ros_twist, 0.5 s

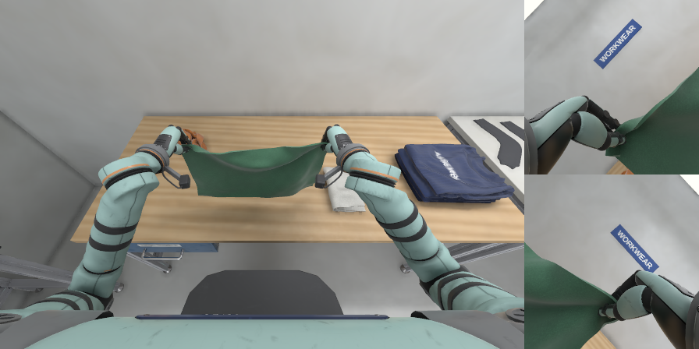R 449 -167 1162, 58 5 -81, 81 7 59, 0, tips 14 31 106, 14 42 105, 2 39 106. L 448 206 1161, 58 -6 -81, -81 7 -58, 1, tips 14 -28 106, 20 -42 105, 2 -41 106. Base. Head 0 53. Camera 71 0 1529, 60 0 -80, 0 -100 0

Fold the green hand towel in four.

right_twist: {linear: {x: 0.000, y: 0.000, z: 0.000}, angular: {x: 0.00, y: 0.00, z: 0.00}}
right_gripper: {position: 0.000}
right_thumb: {thumb_x: 0.000, thumb_y: 0.000, thumb_z: 0.000}
right_index: {index_x: 0.000, index_y: 0.000, index_z: 0.000}
right_middle: {middle_x: 0.000, middle_y: 0.000, middle_z: 0.000}
left_twist: {linear: {x: 0.000, y: 0.000, z: 0.001}, angular: {x: 0.00, y: -0.01, z: 0.02}}
left_gripper: {position: 0.000}
left_thumb: {thumb_x: 0.000, thumb_y: 0.000, thumb_z: 0.000}
left_index: {index_x: 0.000, index_y: 0.000, index_z: 0.000}
left_middle: {middle_x: 0.000, middle_y: 0.000, middle_z: 0.000}
cmd_vel: {linear: {x: 0.000, y: 0.000}, angular: {z: 0.000}}
head: {pan: 0.00, tilt: 0.00}
